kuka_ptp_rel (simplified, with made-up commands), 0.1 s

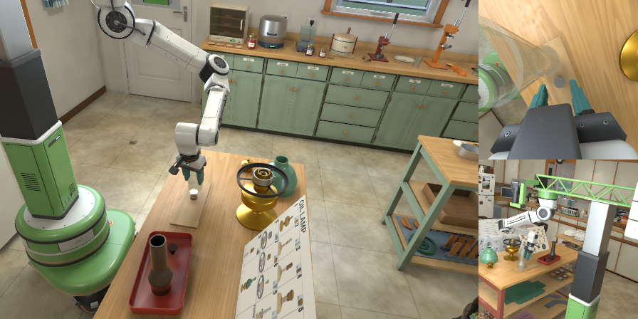R joints -20 65 115 102 -56 -87 -165, 624 -174 106, 7 23 -97, 95 -30 0, 45. Torso joints 609. Base. Camera 782 -1097 840, 0 83 -56, 99 6 9

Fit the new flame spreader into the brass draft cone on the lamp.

PTP_REL {A1 -0.21, A2 -0.82, A3 -0.35, A4 -0.51, A5 0.68, A6 -0.30, A7 0.63}
